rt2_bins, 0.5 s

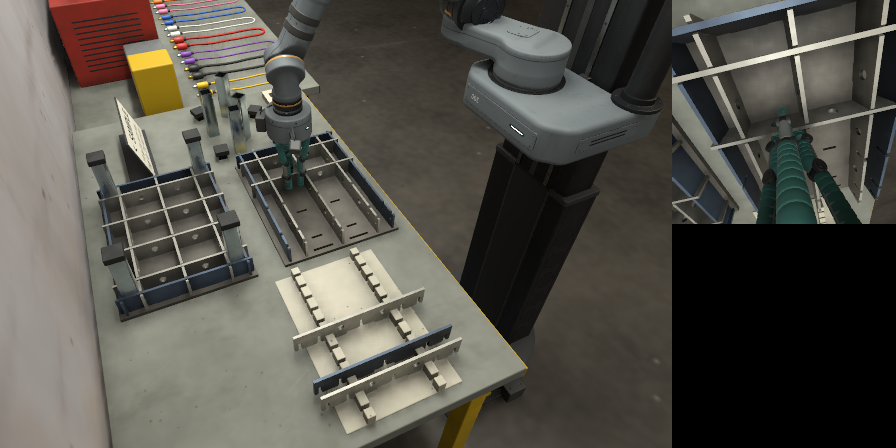R 508 -201 30, 0 0 -100, -87 -50 0, 19. Base. Camera 806 684 783, -30 -65 -70, -91 42 0

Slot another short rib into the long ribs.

0 130 143 172 128 128 128 217 128 128 128
